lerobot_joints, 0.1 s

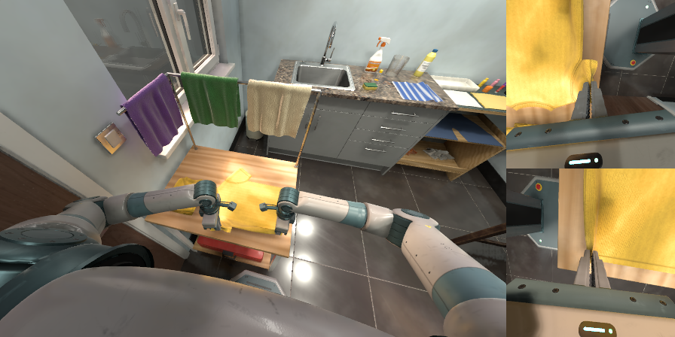R joints 49 21 -92 106 54 -85 -4, 396 -33 835, -10 0 -99, 99 0 -10, 5. L joints 22 48 -60 128 46 -94 -8, 337 232 872, -8 -2 -100, -96 -25 8, 5. Torso joints 901. Base. Head 14 52. Camera 128 20 1619, 60 15 -79, 24 -97 0
{"right_j1.pos": 48.7, "right_j2.pos": 21.4, "right_j3.pos": -91.9, "right_j4.pos": 106.1, "right_j5.pos": 53.9, "right_j6.pos": -85.4, "right_j7.pos": -3.5, "right_grip.pos": 4, "left_j1.pos": 21.8, "left_j2.pos": 47.9, "left_j3.pos": -60.1, "left_j4.pos": 128.1, "left_j5.pos": 46.4, "left_j6.pos": -94.0, "left_j7.pos": -8.4, "left_grip.pos": 4, "t1.pos": 900.7, "forward.pos": 0.0, "left.pos": 0.0, "turn_left.pos": 0.0, "pan.pos": 14.1, "tilt.pos": 52.0}

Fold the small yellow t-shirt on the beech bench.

{"right_j1.pos": 49.5, "right_j2.pos": 21.0, "right_j3.pos": -90.8, "right_j4.pos": 103.7, "right_j5.pos": 57.7, "right_j6.pos": -85.5, "right_j7.pos": -6.0, "right_grip.pos": 5, "left_j1.pos": 26.0, "left_j2.pos": 47.4, "left_j3.pos": -59.4, "left_j4.pos": 125.8, "left_j5.pos": 52.4, "left_j6.pos": -95.3, "left_j7.pos": -14.2, "left_grip.pos": 5, "t1.pos": 900.7, "forward.pos": 0.0, "left.pos": 0.2, "turn_left.pos": 0.0, "pan.pos": 14.2, "tilt.pos": 52.0}
